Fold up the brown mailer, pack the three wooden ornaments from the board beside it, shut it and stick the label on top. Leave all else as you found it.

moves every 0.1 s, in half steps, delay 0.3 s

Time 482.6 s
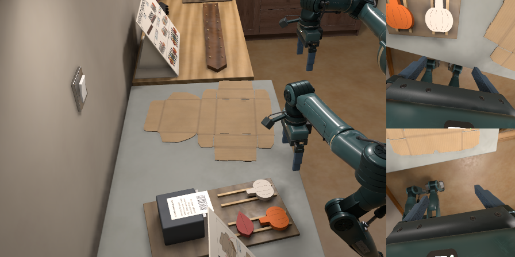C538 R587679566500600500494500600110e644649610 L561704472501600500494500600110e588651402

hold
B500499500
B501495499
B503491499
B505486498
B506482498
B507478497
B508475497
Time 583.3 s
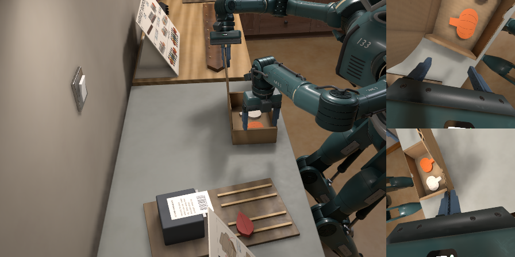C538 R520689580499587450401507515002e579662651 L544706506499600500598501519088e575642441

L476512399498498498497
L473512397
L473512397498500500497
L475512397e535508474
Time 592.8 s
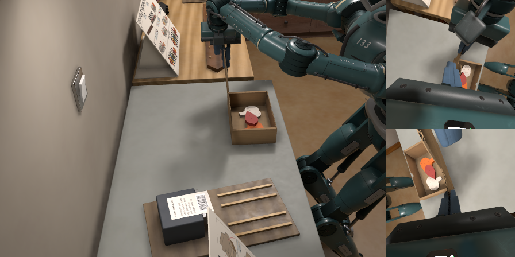C538 R520689580498587450401507515002e579662651 L513669569500593537600500500000e563636495

L541488501e500486465
L548494502e502486461
L548504502
L550514503
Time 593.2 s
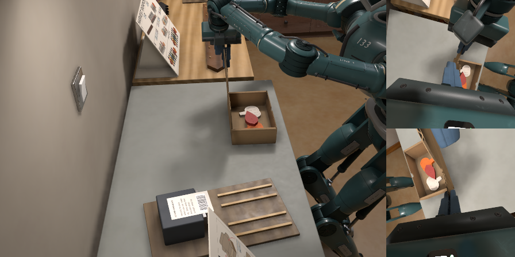C538 R520689580499587450401507515002e579662651 L515668569500593537600500500000e563636493

L546526504
L537536502
L529544502
L516552500
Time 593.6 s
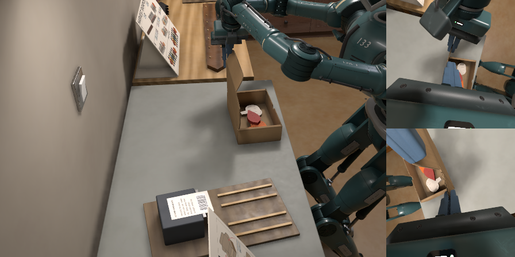C538 R520689579498587450401505513002e579662651 L524669569498593537600502501000e562635485

L508544498
L510494498e503492495
L519440494e510464498
L542420485e514458480
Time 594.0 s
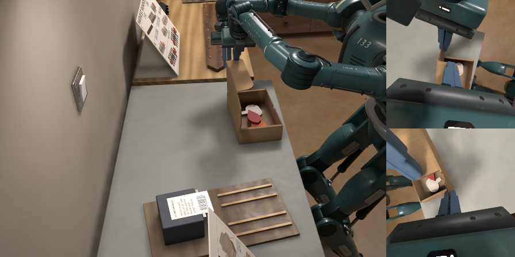C538 R520689579498587450401505513002e579662651 L530677569498593538600501501000e562638481

L554428468e516464460
L535454437e516480435
L509478410e517498418
L492494397e520510414
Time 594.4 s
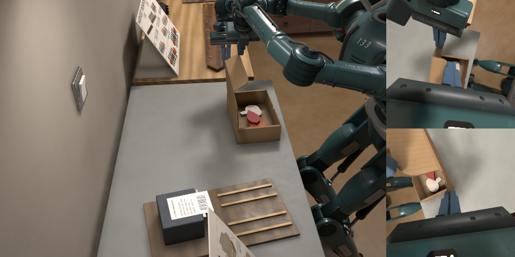C538 R520689580498587450401507515002e579662651 L535668567499593537600500500000e563633479

L487500394e523514417
L487502396e527514420
L485502397
L485502397
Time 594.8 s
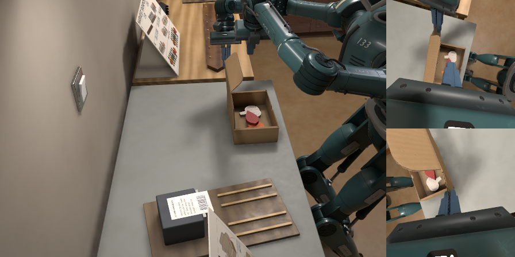C538 R520689580498587450401507515002e579662651 L539661549499593537600501501000e567631462

L485502397500500500510
L478512402502500498508
L470526410505500495520e527526455
L457544436509500494500e514530472
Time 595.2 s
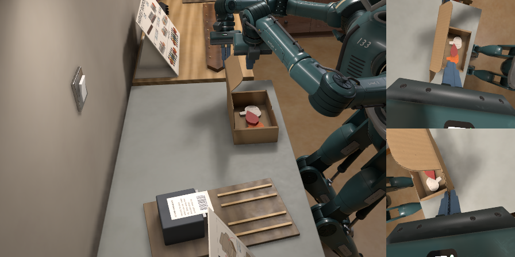C538 R520689580498587450401507515002e579662651 L536662526500593537600500500000e573635446

L449558462513500493528e496538493
L444564478512498491500e489538505
L449562483512498491500
L469538490
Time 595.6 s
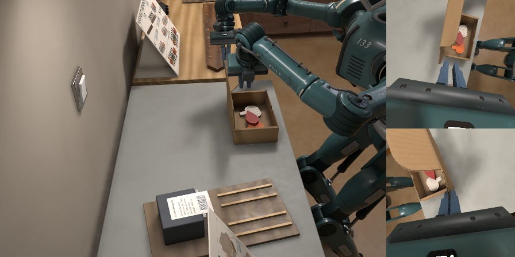C538 R520689580498587450401506515002e579662651 L529667508502591542600497500016e579642436

L489512498502500500500
hold
L500500500
L500504502500498500497
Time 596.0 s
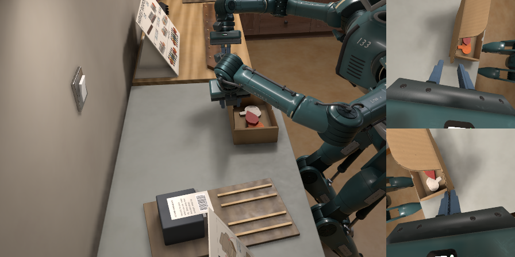C538 R519689580498587450401507515002e579662651 L519679504507586550600491500035e576649437

L505522513
L510542525500498500500
L510552528500496500500
L512550526500496500500
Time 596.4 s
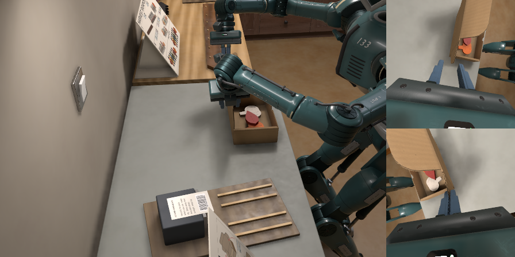C538 R519689580498587450401507515002e579662651 L519679504507586550600492501032e576649437

L507530515
hold
hold
L500500500500500500468
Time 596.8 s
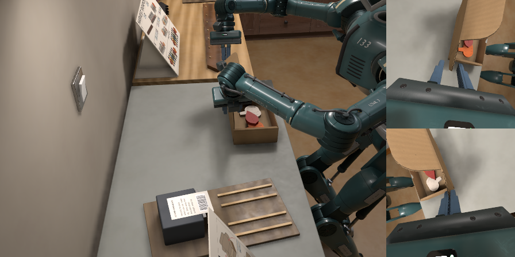C538 R519689580498587450401507515002e579662651 L521689510506586550600492503032e577654436

hold
hold
hold
hold
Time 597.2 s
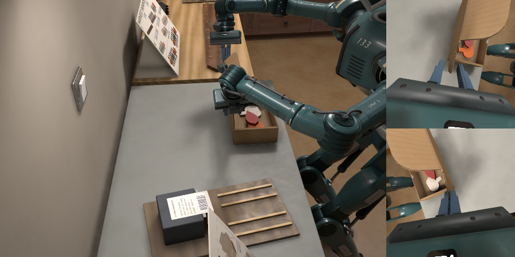C538 R519689580498587450401507515002e579662651 L522690510506586550600492503027e577654436

hold
hold
hold
R495502497502514498500 L500500502500484500500
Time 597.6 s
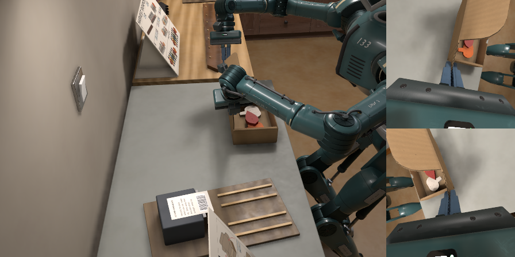C538 R519689580498587450401507515002e579662651 L522690510506586550600492503002e577654436

R493502495503528495500 L500498502498470500500e513488485
R495502495503534497500 L501498504498466500500
R499502494503534497500 L501496506498464500500
R501502494503534497500 L501496506498464502500
R501502494504534499500 L499498506498464502500
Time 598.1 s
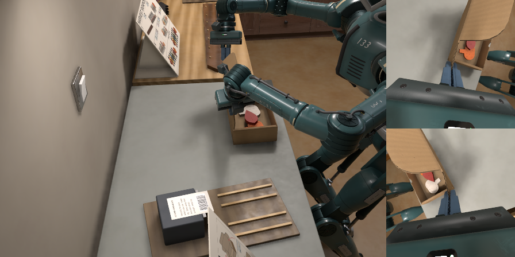C538 R519689579493587452404508528002e579662651 L522690510499587549598491518002e578653435

R501502494504534499500 L500498508498464502500
R501502494504534499500 L500496508498464502500e507482494
R500502492503534497500 L500496508498464502500
R500502492503532497500 L500496510498464500500
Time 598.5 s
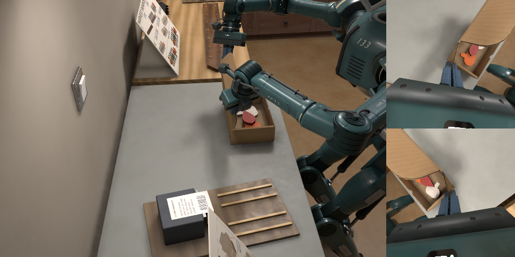C538 R519689578481588457415507551002e581661653 L522690511486588545589492544002e581651432

R500502492503532497500e492484493 L498498511498464500500
R500502492504532499500 L498498511498464502500e494484510
R498502492504534499500 L498498511498466502500
R496502491504534499500 L496498511498466502500
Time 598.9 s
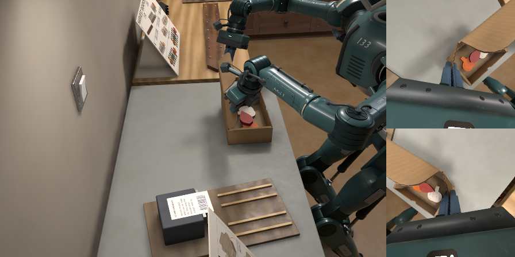C538 R519689577472589464430506571002e581659653 L523690512474589537573493568002e581648432

R498502490504532499500 L496498511498464502500
R498502490504532499500 L497498513498464502500
R496502491504532499500 L495498513498464502500
R496502491504532499500 L494498511499466504500
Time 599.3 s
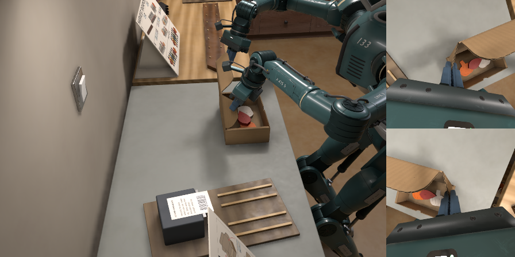C538 R518689575463589475451504587002e579656651 L522690514465590526552496585002e579645434

R495502489504532499500 L494498511499466504500e484482528
R495502489502532500500 L492498512498464502500
R494502491502532500500 L492498512498464502500
R492502492504532501500 L492500512501466504500
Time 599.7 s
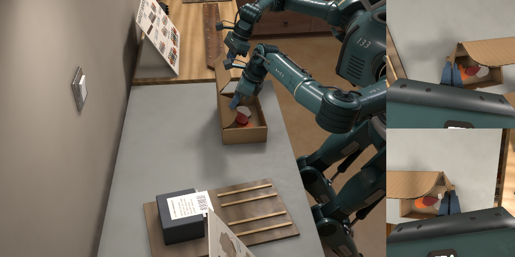C538 R517689573457589487474502597002e576655647 L521690517458590513527499596002e575642440

R492502492502532502500 L492500512501466504500
R496504491501528504500 L492500512499468506500
R503508495501518516500 L502504508500482518500
R510512500501506531500 L511510502501496531500e505498493
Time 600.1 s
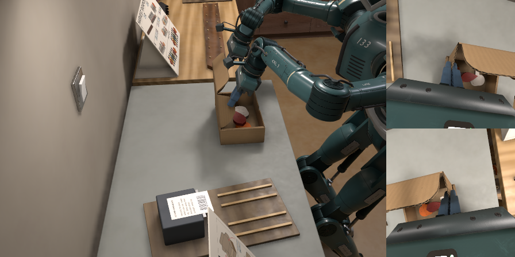C538 R516689571455589499499501600002e571653641 L520690519455589500500500600002e571639448

R516516500501500534500 L515512501500500537500e506500489
R515516501501500534500 L513514501500500537500e501508494
R513520501501500534500 L513516501500502537500e498514498
R512522499502500536500 L513518501500502537500e495516503
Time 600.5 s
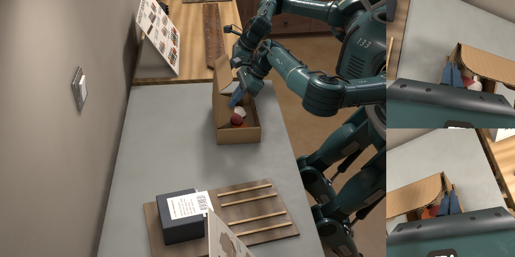C538 R517691570441581504510502599002e570654639 L521692520441581493488500599002e569638451

R513524501500502537500 L511518504500500537500
R511524502500502535500 L511520504500500535500
R510526500501500534500e501532496 L511524502500502535500
R510528500502500536500e500534490 L511524502502502536500
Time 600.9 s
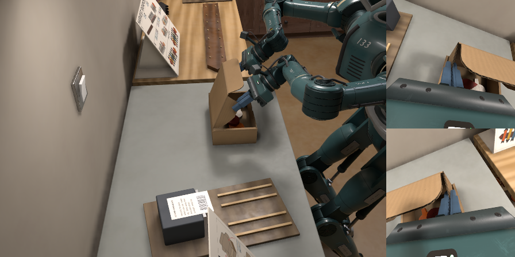C538 R520695570421561505510505599002e572659642 L523696520421561493489497599002e569641451

R508530498502502536500e497540488 L509524502502502536500
R506530501501502534500e497538484 L505526503500502535500
R504532499501502534500 L502528502500502535500
R502530500503500532500 L502526502501502533500
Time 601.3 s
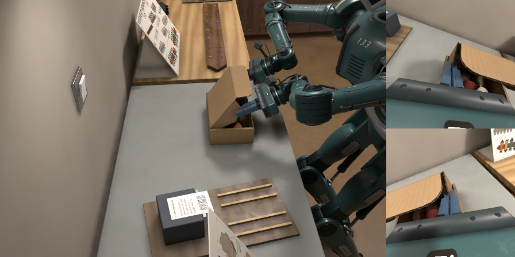C538 R522700570407537505508508599002e573666642 L525701520407537494491494599002e566648456

R500520500502500520500 L502516502500502520500
R500508500
R500502500502502502500 L501498504500502502500
hold
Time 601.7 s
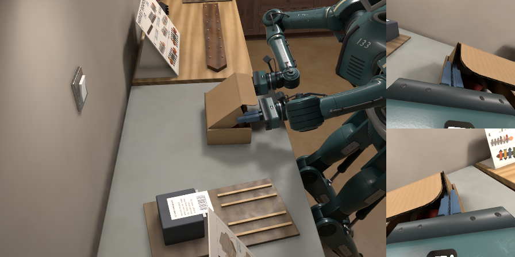C538 R523706570401513505506509599002e573675639 L526707520401513494493492599002e563659462

hold
R498502500502500500518 L500498502
hold
hold
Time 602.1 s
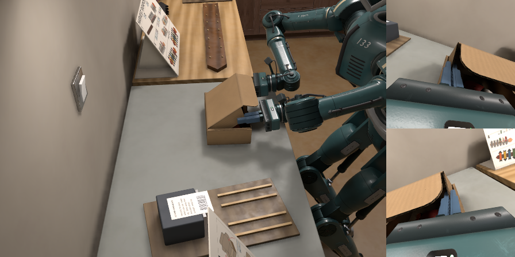C538 R523706570401512505507510599002e573676638 L526707520401511494493492599002e563660463

hold
R504500499502500500500 L498500500500500500500
R533496503503496497500
R559490509505492493500e511490520
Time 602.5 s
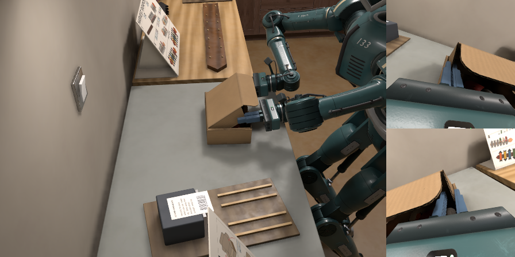C538 R523706570401512505506509599020e573676638 L526707520401512495494492599002e563660463

R544492521509486486500
R513494532515478482500 L500500500
R500494535516476480500
R499494533516476478500
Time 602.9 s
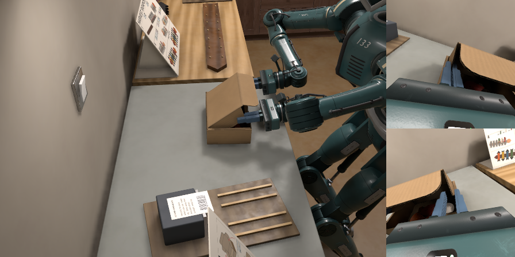C538 R531705571401516501502506600020e574675641 L526707521401512495494492599002e563660463

R497492525516474478500
R496492517516474480500e549444546
R496490509516474480500e540446532 Le502508498
R495488507516474478500
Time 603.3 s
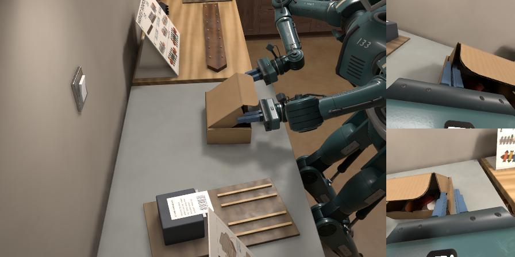C538 R532704579406532487484495599020e584664656 L526707521401512495494492599002e563660463

R495488507516476478500
R495486505516476480500
R497488505518474478500
R497488507518474478500
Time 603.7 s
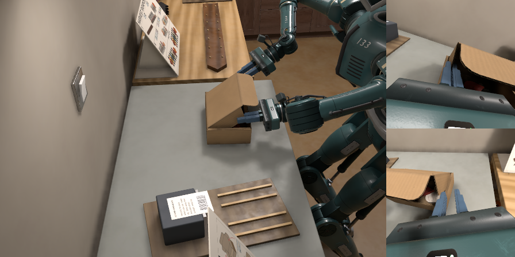C538 R531702581417548474464487592020e594652664 L526707521401512495494492599002e563661462

R497486507516476478500e513466501
R497488507516476478500e505476497
R497488507516476478500e501478496
R497486505516474478503e494482493
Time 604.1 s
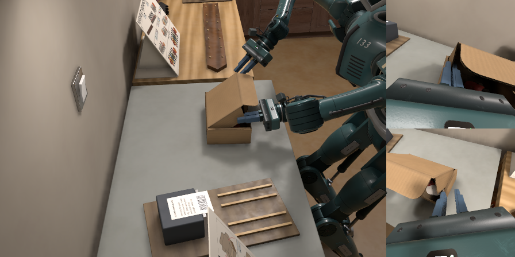C538 R530698583431564467445483582020e599642666 L526707521401512495494492599002e563661462

R498486502516474478500
R500486500516474478507
R499484496516474480500
R499486494516474480508
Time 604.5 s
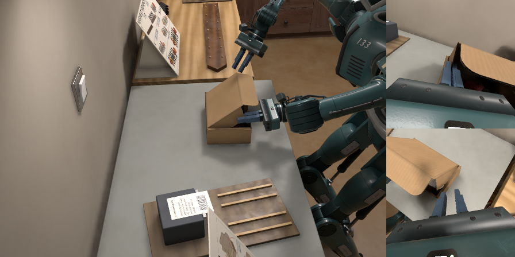C538 R529695584449578464428485568023e600638665 L526707521401512495494492599002e563661462

R497484488516474478500
R498482482516476478510
R498482474516476480500
R497480470516476480512
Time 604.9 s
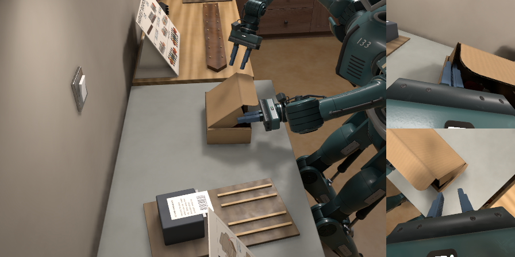C538 R529691583470589466415490551035e594633660 L526707521401512495494492599002e563661462

R497480468516474478500
R497480466516474478512
R497484458516476480500e454482422
R497486447516476480503e454484412
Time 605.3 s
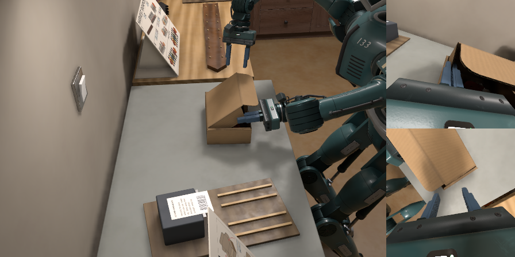C538 R528687577490596473406500533056e584629650 L526707521401512495494492599002e563661462

R499494429515478482500e452496402
R499504410511482485500e454506393
R497510402510484488500e460514386
R497514402510486488500e467520378
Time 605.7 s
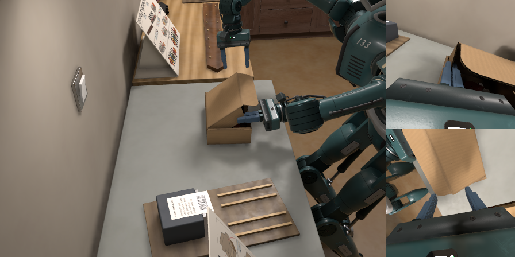C538 R528683566510598485402512515068e574626633 L526707521401512495494492599002e563661462

R499518404510486488500e480526382
R500522416508488490500e488532390 L500500500500500500518
R507534447505492495500
R510544479 L506500499
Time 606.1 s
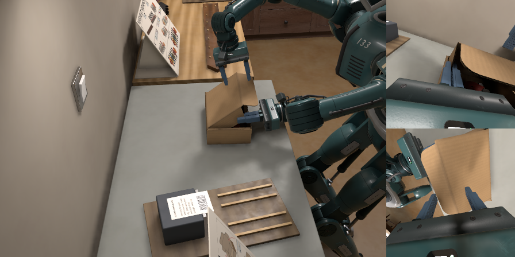C538 R527686545522597495403522505068e565628607 L526707521401512495494492599002e563661462

R507530496 L536496494503502497500e508516480
L560492485504504491500e520534451
R500502500 L541492464508508480500e536512414
L508494453510512473500
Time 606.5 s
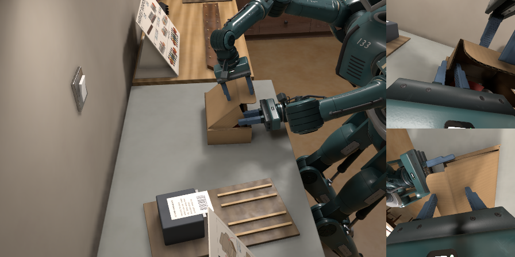C538 R529693535526597500403526500068e563635592 L527707520401512495494492599020e563661462

L489496457512514471500
L479500468512516469495
L471504478513516468500
L468506485513514468492
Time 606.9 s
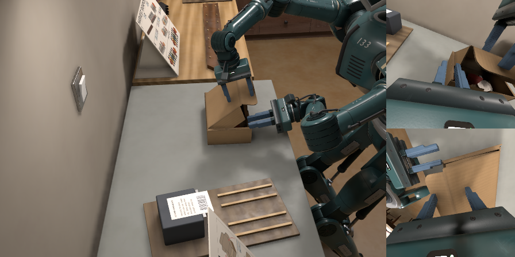C538 R529693535525597500403525501068e563635592 L534705513404529503499486599020e570662446

L466506487513514468500e541460462
L464504487513516468500
L466504487511516467497
L469504488511514467496
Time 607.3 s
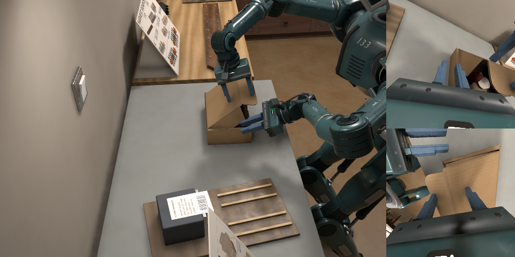C538 R529693535525597500403525501068e563635593 L528706508415550517505475597017e582653430

L469504488513514468500
L469504488513514468500e505472503
L469504490512514471500e496480509
L470504494512512471494e488494511
